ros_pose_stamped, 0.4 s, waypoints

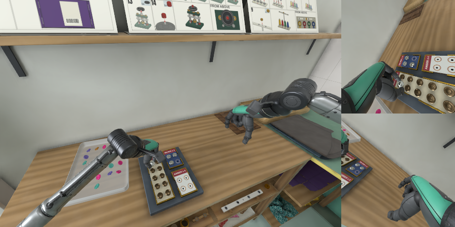R 491 -288 201, 0 -1 -100, 97 26 0, 49, tips 15 3 125, 15 91 125, 6 43 74, -10 40 66, -22 39 60. L 493 24 66, -1 0 -100, -88 48 1, 8, tips 15 -30 124, 16 -63 125, 6 -43 72, -10 -40 64, -21 -39 58. Base. Head -6 26. Camera 146 -10 521, 83 -9 -54, -10 -99 1
right_pose: {position: {x: 0.4907, y: -0.2880, z: 0.2008}, orientation: {x: 0.608, y: 0.794, z: -0.004, w: 0.002}}
right_gripper: {position: 0.0493}
right_thumb: {thumb_x: 0.0153, thumb_y: 0.0029, thumb_z: 0.1246}
right_index: {index_x: 0.0149, index_y: 0.0908, index_z: 0.1251}
right_middle: {middle_x: 0.0063, middle_y: 0.0434, middle_z: 0.0739}
right_ring: {ring_x: -0.0098, ring_y: 0.0400, ring_z: 0.0661}
right_little: {little_x: -0.0216, little_y: 0.0387, little_z: 0.0598}
left_pose: {position: {x: 0.4930, y: 0.0235, z: 0.0662}, orientation: {x: 0.508, y: -0.861, z: -0.001, w: 0.003}}
left_gripper: {position: 0.0077}
left_thumb: {thumb_x: 0.0150, thumb_y: -0.0303, thumb_z: 0.1242}
left_index: {index_x: 0.0157, index_y: -0.0625, index_z: 0.1254}
left_middle: {middle_x: 0.0064, middle_y: -0.0435, middle_z: 0.0723}
left_ring: {ring_x: -0.0096, ring_y: -0.0402, ring_z: 0.0641}
left_little: {little_x: -0.0212, little_y: -0.0390, little_z: 0.0581}
base: {forward: 0.0000, left: 0.0000, turn_left: 0.000}
head: {pan: -0.105, tilt: 0.455}

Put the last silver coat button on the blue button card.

right_pose: {position: {x: 0.4907, y: -0.2882, z: 0.2006}, orientation: {x: 0.608, y: 0.794, z: -0.003, w: 0.001}}
right_gripper: {position: 0.0496}
right_thumb: {thumb_x: 0.0153, thumb_y: 0.0027, thumb_z: 0.1246}
right_index: {index_x: 0.0149, index_y: 0.0912, index_z: 0.1250}
right_middle: {middle_x: 0.0063, middle_y: 0.0435, middle_z: 0.0733}
right_ring: {ring_x: -0.0098, ring_y: 0.0404, ring_z: 0.0655}
right_little: {little_x: -0.0212, little_y: 0.0392, little_z: 0.0595}
left_pose: {position: {x: 0.5143, y: -0.0737, z: 0.0565}, orientation: {x: 0.566, y: -0.825, z: 0.002, w: -0.001}}
left_gripper: {position: 0.0046}
left_thumb: {thumb_x: 0.0154, thumb_y: -0.0326, thumb_z: 0.1237}
left_index: {index_x: 0.0161, index_y: -0.0608, index_z: 0.1247}
left_middle: {middle_x: 0.0064, middle_y: -0.0434, middle_z: 0.0722}
left_ring: {ring_x: -0.0097, ring_y: -0.0403, ring_z: 0.0639}
left_little: {little_x: -0.0210, little_y: -0.0390, little_z: 0.0581}
base: {forward: 0.0000, left: 0.0001, turn_left: 0.000}
